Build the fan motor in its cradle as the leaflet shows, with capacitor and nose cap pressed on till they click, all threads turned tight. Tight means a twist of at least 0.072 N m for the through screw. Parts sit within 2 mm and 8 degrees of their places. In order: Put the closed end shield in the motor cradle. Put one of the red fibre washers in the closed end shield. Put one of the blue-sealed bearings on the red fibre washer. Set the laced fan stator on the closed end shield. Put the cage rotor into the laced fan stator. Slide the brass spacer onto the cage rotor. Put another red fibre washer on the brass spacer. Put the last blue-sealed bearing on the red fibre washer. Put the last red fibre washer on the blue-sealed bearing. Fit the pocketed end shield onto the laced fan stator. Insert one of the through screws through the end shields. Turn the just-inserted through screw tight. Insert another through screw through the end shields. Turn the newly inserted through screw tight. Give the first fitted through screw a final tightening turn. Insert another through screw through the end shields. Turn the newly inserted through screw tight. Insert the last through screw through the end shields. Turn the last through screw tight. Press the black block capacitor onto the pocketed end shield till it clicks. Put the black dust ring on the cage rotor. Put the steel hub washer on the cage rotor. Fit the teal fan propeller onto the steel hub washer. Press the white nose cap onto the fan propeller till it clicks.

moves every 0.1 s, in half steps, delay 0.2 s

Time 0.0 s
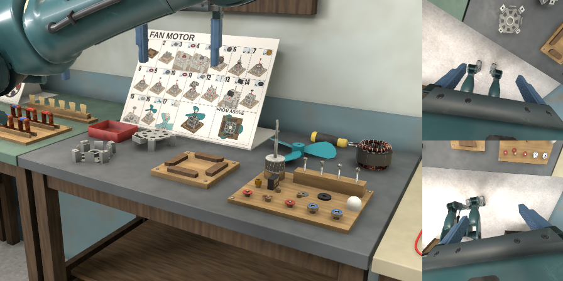C519 R481536445500600500597500476110e500497374 L402554506500600500597500476110e328506497

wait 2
R500502500
R502504498502502502500
R502506498503504505500
R502508498503506507500
R500512500502506509500
R500514502504506511500
R497516504505506513500
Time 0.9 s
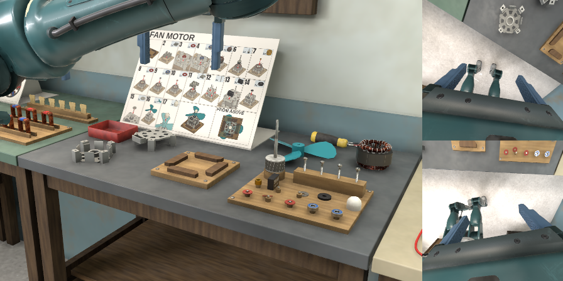C519 R481537445497600502596503474110e501500373 L402554506500600500597500476110e328506497

R494520507505506513500e510542500
R490522510503506513500e513546509
R485522515503504515500e513548515
R480520518503502515500e512544521
R475518523503500513500e514544529
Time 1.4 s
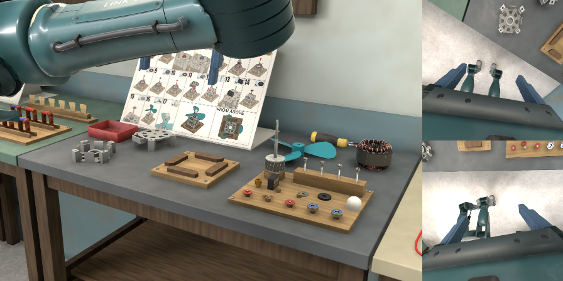C519 R480541446486599506594516469110e503510373 L402554506500600500597500476110e328506497

R470518529502496513500e513544537
R467514532502494511500e511540545
R463512533500492508500e510530551 Le500500498
R460508535499492506500e511524555
R456502538500490502500e507512565 Le500500500
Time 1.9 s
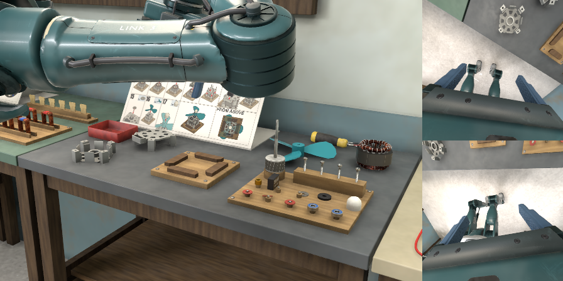C519 R473546453473596508592528471110e506522382 L402554506500600500597500476110e328506497

R454500536498488498500e505502564
R457498530499488496500e502492562 Le500496500
R459496528497488493500e498484559 Le500498498
R464492527498490489500e497480556
R469490524499492485500e493472556
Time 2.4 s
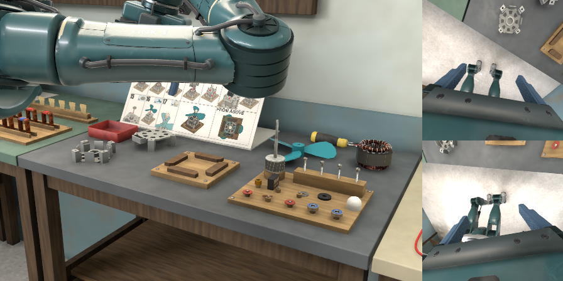C519 R462547461472596504594528479110e508525398 L402554506500600500597500476110e328505497

R474490519499492485500e493468545
R478490516499494485500e489466543
R483490515499494484500e488460536
R485490513499496484500e490464531
R490490510501498486500e489466524
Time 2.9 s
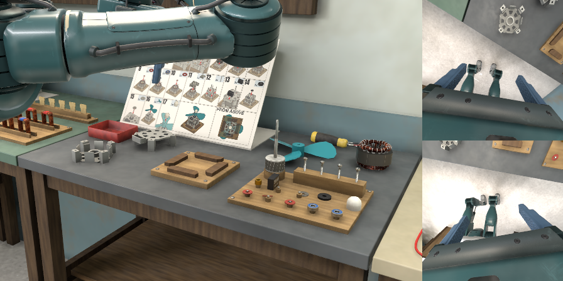C519 R454545467484599500598516486110e506517412 L402554506500600500597500476110e328505497

R493492507500498488500e490472518
R495494505500498488500e491474514
R497494504500500492500
R500496502499500494500
Re498490502
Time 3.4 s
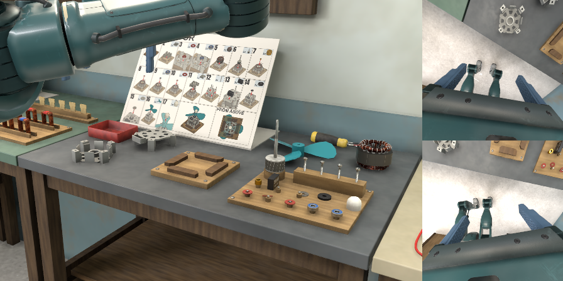C519 R451543469497600500599503489110e503509418 L402555506500600500597500476110e328505497

R500500500
hold
hold
hold
B503497501
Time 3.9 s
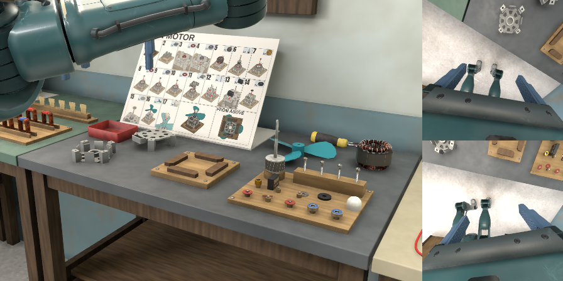C519 R451542470500600500599500489110e502507419 L402554506500600500597500476110e328505497

B509490503
B516482505
B522475507
B527471509
B530468510
B529469510
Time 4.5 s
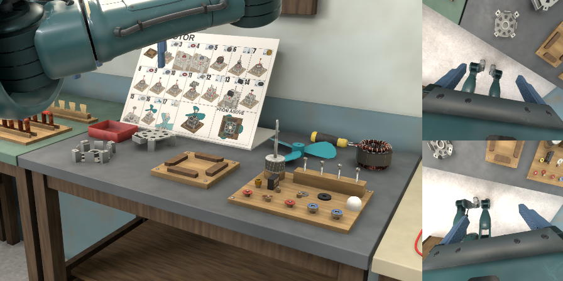C519 R458542475500600500599500490110e509507424 L408554511500600500597500477110e334505501

B527471509
B523476508
B516482506
B509490503
hold
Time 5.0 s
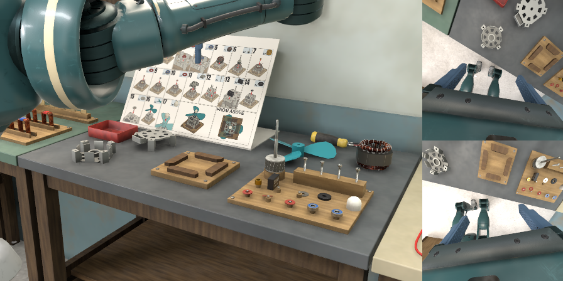C519 R474542489500600500600500493110e527507440 L423554523500600500598500481110e349505510

hold
hold
hold
hold
hold
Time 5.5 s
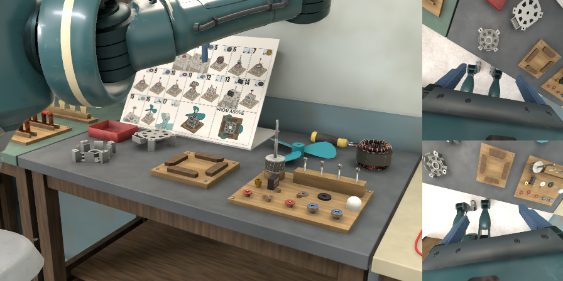C519 R476542491500600500600500494110e530507442 L425554525500600500598500481110e351505511

hold
L495500497
L485500495
L471500490
R498500502 L462498486
R490506508 L451498482
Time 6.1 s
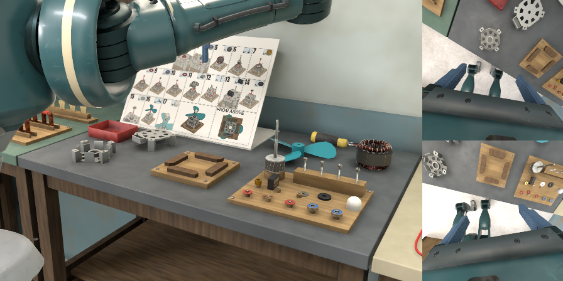C519 R476542491500600500600500494110e530507442 L423554524500600500598500481110e350505512

R480514516500500500494 L439498477
R463528533 L430500473
R445540550 L424500472
R430550563 L422500472
R422556570 L419498469
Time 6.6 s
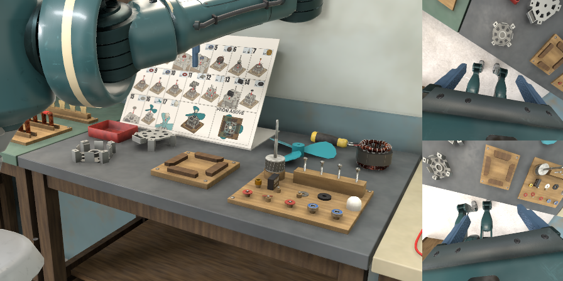C519 R470546496500600500600500494104e528507447 L408554518500600501598500481110e335505511

R418560571e440506586 L417498469
R418562571 L417498469
R418562573 L419500469
R420564573 L424500470e426502460
R420564571 L430498473
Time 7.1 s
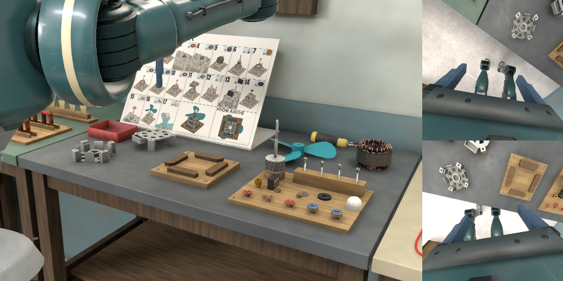C519 R449561513500600499600500494104e513508469 L387554509500600501598500481110e314507505

R422566570 L435498477
R422570570 L445498479
R428572565 L455500483
R443568552 L468500487
R459560539 L479500492
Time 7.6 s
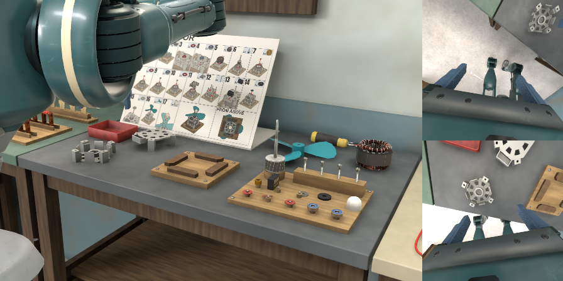C519 R428579532500600499600500494104e490517486 L370554503500600501598500481110e297509494

R480546520
R494532509
R502516502
hold
hold
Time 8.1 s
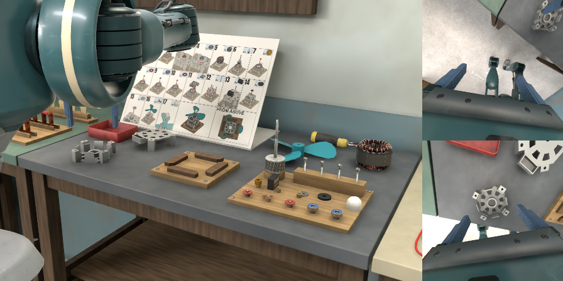C519 R420592538500600499600500494104e477526491 L366554501500600501598500481110e292510490

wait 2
R498510500
R498524500
R498544500
R498558500
R498556500
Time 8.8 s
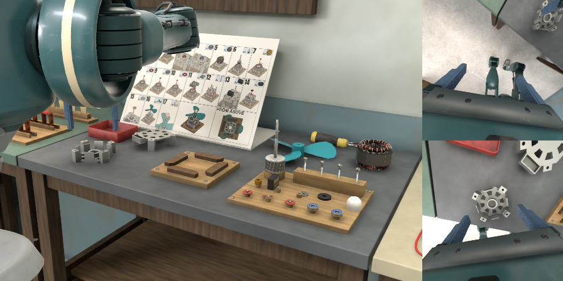C519 R420594538500600500600500493104e477527491 L366554501500600501598500481110e292510490

R498546500
R498532500502498500500
R500522500
hold
R500504500
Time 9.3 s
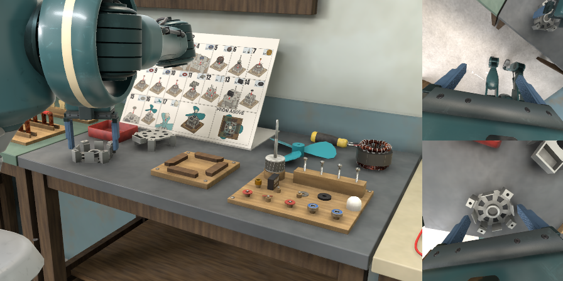C519 R420607538500600500600500494104e475534490 L366554501500600501598500481110e292510490

hold
R500500500500500500478
hold
hold
hold
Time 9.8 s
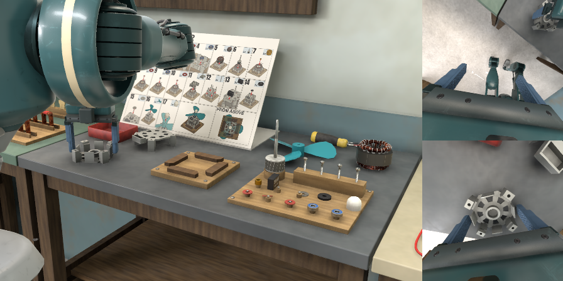C519 R420608538500600500600500494097e475535490 L366554501500600501598500481110e292510490

hold
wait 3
R504488499500502500500
R513474495
R540464486500508500500
R568462475500514500500e574466478
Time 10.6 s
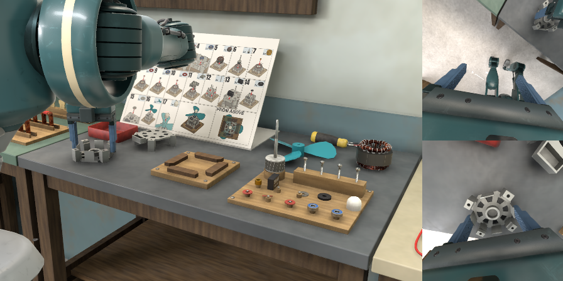C519 R420607538500600500600500493086e475534490 L366554501500600501598500481110e292510490

R597464467500520500500 L500500500
R610470459498524500500
R615478454498524500500
R617480457498524500500
R619484455498524500500
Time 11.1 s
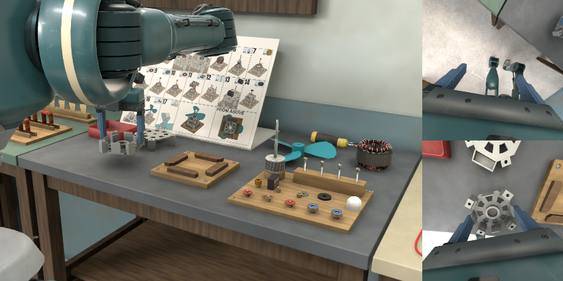C519 R442598530500600500598500478086e495527484 L366554501500600501598500481110e292509490

R619486457498524500500
R617490457500524500500
R610494459500524500500
R593498466498520500500
R566502477498514500500e529494457
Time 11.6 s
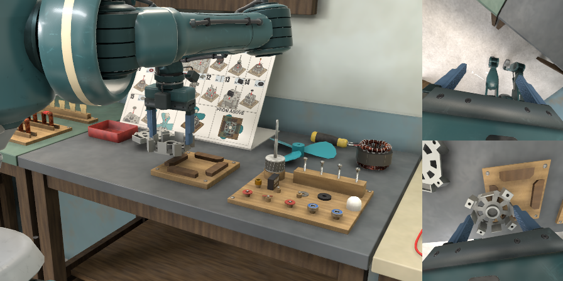C519 R474594520499600501590501457086e519524465 L366554501500600500598500481110e292509490

R537512487
R513518495
R502514498
hold
hold
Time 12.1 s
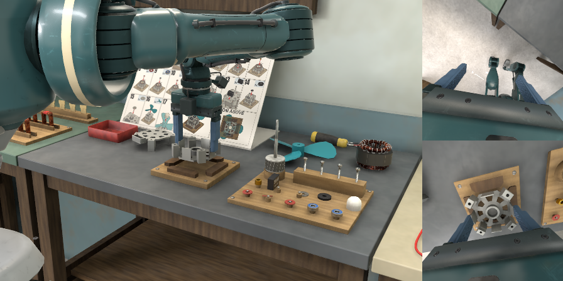C519 R486597515500600500586500450086e526524454 L366554501500600501598500481110e292510490

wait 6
R500500500
R500504502
R500506502500502500500
R500506502
R500506502
R500508500
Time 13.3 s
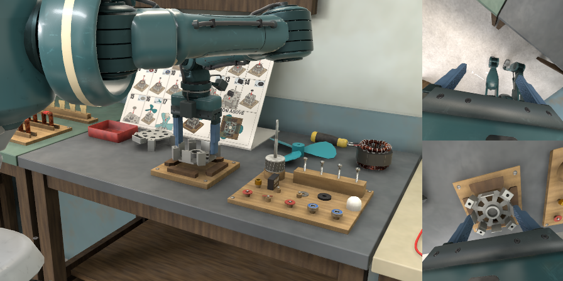C519 R486598516500600500586500449086e526525455 L366554501500600501598500481110e292510490

R500510500
R500510500
R500510500
R500508500
R500508500
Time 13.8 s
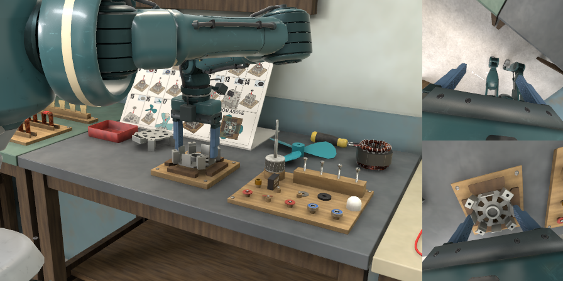C519 R486601516500600500586500449086e525526455 L366554501500600501598500481110e292510490

R500510500
R500510500
R500508500
R500508500
R500510500
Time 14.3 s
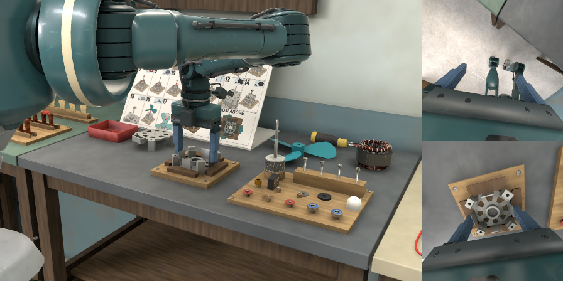C519 R486603516500600500586500449086e525527456 L366554501500600501598500481110e292510490

R500500500
hold
hold
hold
hold
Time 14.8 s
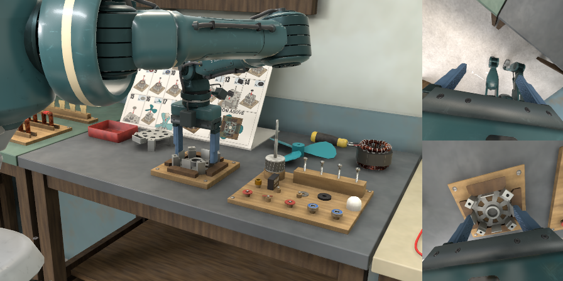C519 R486603516500600500586500449086e525527456 L366554501500600501598500481110e292510490

hold
R500500500500500500510
hold
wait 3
R500490500
R501476496500500500484
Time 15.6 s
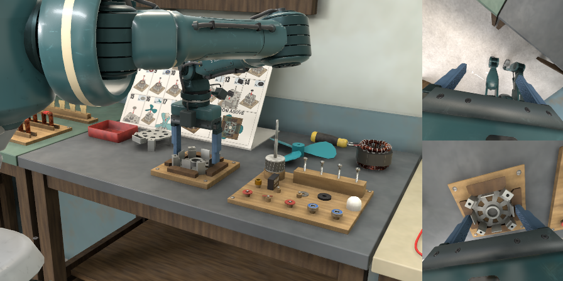C519 R486603516500600500586500449096e525527456 L366554501500600501598500481110e292510490

R511458484500506500500
R524448464500510500469
R541454437500518500500
R556470416500524500471
R566490405500528500500
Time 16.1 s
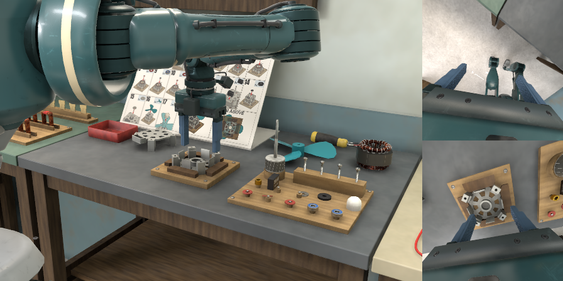C519 R489594511500600500583500445072e528524451 L366554501500600501598500481110e292510490

R567504401498528500473
R563514403498526500500
R560518408498526500500
R550522426500520500500
R537522448500514500500
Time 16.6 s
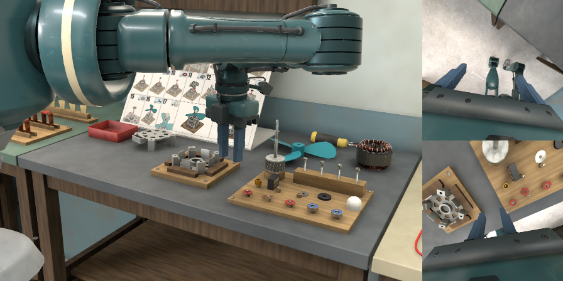C519 R507594486500600500567500426032e536524422 L366554501500600500598500481110e292510490

R518522473498508500500
R506522489
R500516498
hold
hold
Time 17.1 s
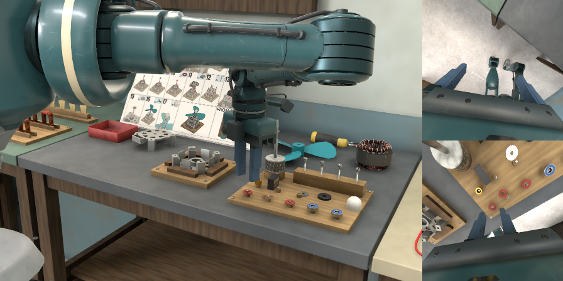C519 R513599477500600500560500420032e536525408 L366554501500600501598500481110e292510490

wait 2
R502510502
R504520503
R504530501
R502532500502500500500
R500528500
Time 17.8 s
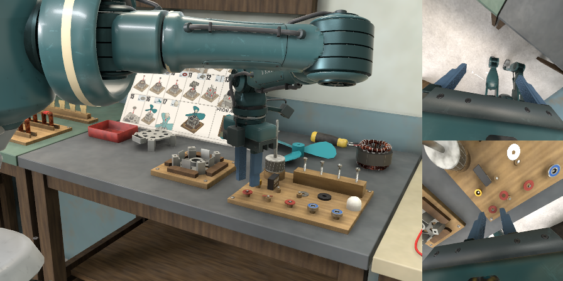C519 R514602477500600500560500420032e536525409 L366554501500600501598500481110e292510490

R500520500
R500512500
hold
hold
R500498500500500500485
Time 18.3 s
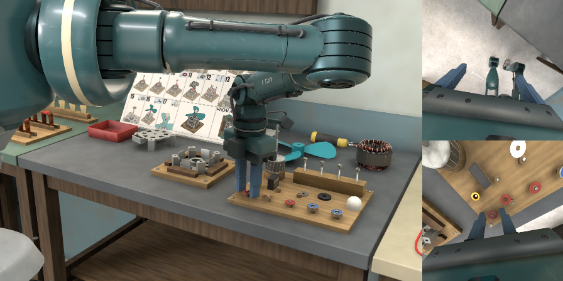C519 R514608477500600500560500420032e536526411 L366554501500600501598500481110e292510490

hold
hold
hold
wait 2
R500490500
R497476504
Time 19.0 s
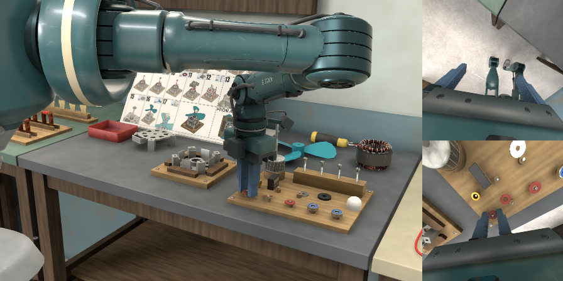C519 R514608477500600500560500420020e537526411 L366554501500600501598500481110e292510490

R485462522
R470456545
R453460570e502492580
R442468586e497488604
R436476595
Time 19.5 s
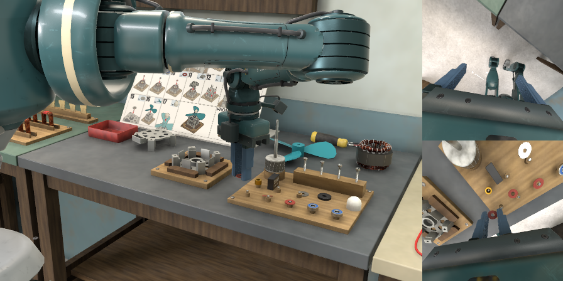C519 R510600483500600500560500420020e537525414 L366554501500600501598500481110e292510490

R433482597
R434490593
R440500586
R451508570
R468514549
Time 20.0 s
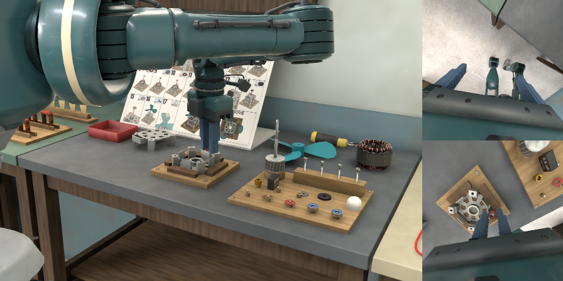C519 R492595507500600500560500420020e532523443 L366554501500600501598500481110e292510490

R485520525
R496522507
R500514500
hold
hold
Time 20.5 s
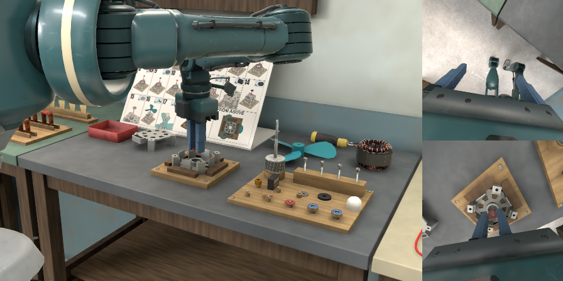C519 R486599516500600500560500420020e526525455 L366554501500600501598500481110e292510490

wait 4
R500506500
R500514500
R500518500
R502518500
R502516500
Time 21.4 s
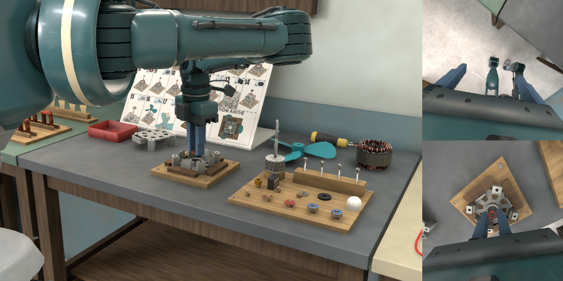C519 R486601516500600500560500420020e526526455 L366554501500600501598500481110e292510490

R500514500
hold
R500502500
hold
hold
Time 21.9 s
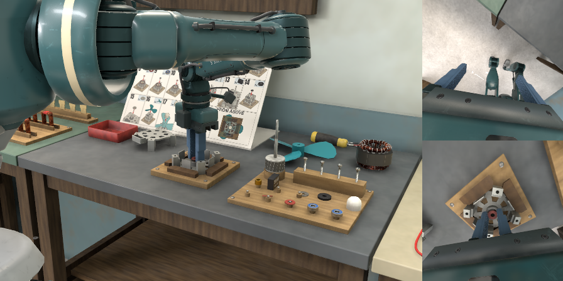C519 R486604516500600500560500420020e525528456 L366554501500600501598500481110e292510490

R500500500500500500510
R500500500500500500506
hold
hold
R500492500
R500480498
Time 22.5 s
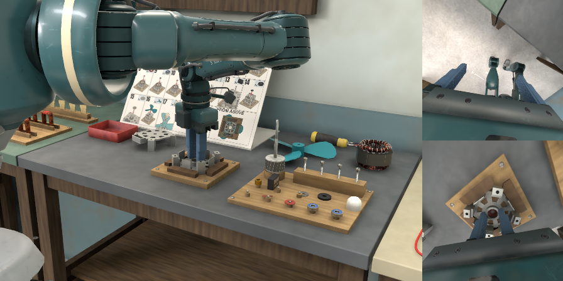C519 R486604516500600500560500420026e525528456 L366554501500600501598500481110e292510490

R510460490500502500507
R526440473500506500500e522470462
R549438451500510500500e534470433
R570452427500514500500e538482404
R585470413500516500500e533492386
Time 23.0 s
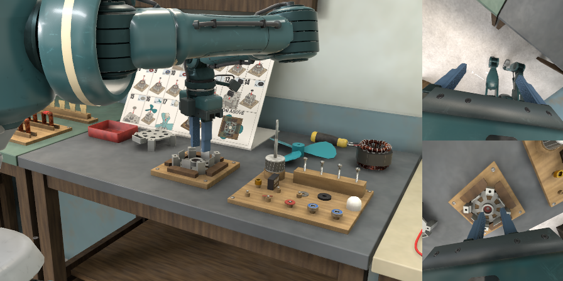C519 R490595512500600500558500418033e528524451 L366554501500600501598500481110e292509490

R588486408498518500500
R588498408498518500500
R588504408498518500500
R591510406498518500500
R591514406500518500500
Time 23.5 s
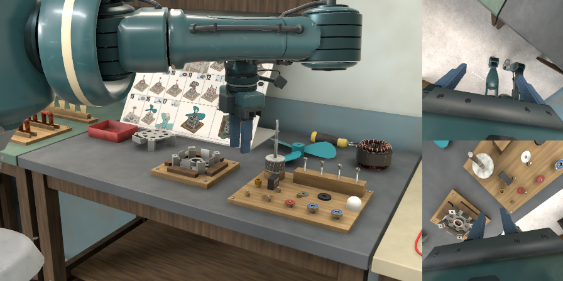C519 R513589490500600500544500410033e536522422 L366554501500600501598500481110e292510490

R588520408500518500500
R585522411498516500500
R575524421498516500500
R560522437500512500500e480508449
R539522457500508500500
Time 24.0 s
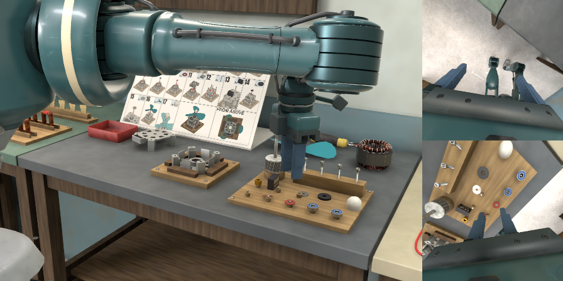C519 R536594466500600500530500404033e534524394 L366554501500600501598500481110e292510490

R520524482
R505520495
R500510500
hold
hold
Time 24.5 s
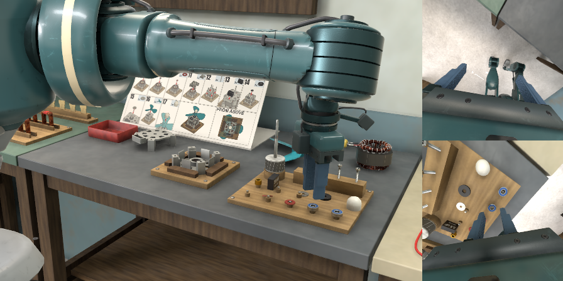C519 R544599459500600500525500403033e531525387 L366554501500600501598500481110e292510490

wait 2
R502508502
R502518502
R502524502
R502526500
R500524500
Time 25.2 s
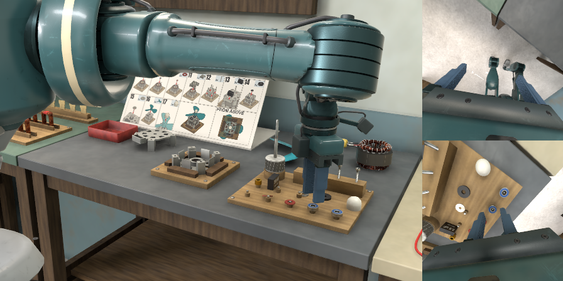C519 R544602459500600500525500403033e532525388 L366554501500600501598500481110e292510490

R500518500
R500508500
hold
R500500500
R500500500500500500484
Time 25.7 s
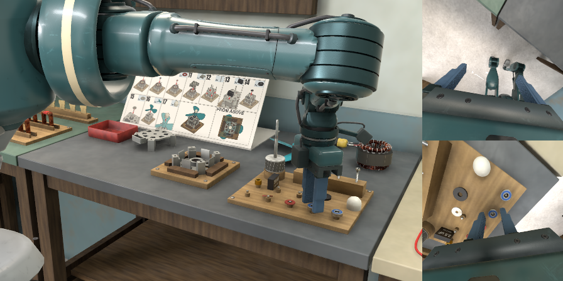C519 R544606459500600500525500403033e532525390 L366554501500600501598500481110e292510490

hold
hold
hold
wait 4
R500486500
R497470505
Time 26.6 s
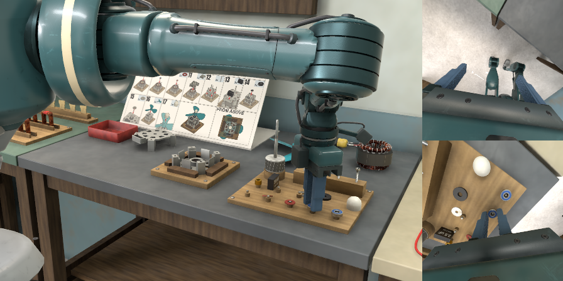C519 R544606459500600500525500403021e532525390 L366554501500600501598500481110e292510490

R479454522
R459444543
R436448564
R422460580
R415472589
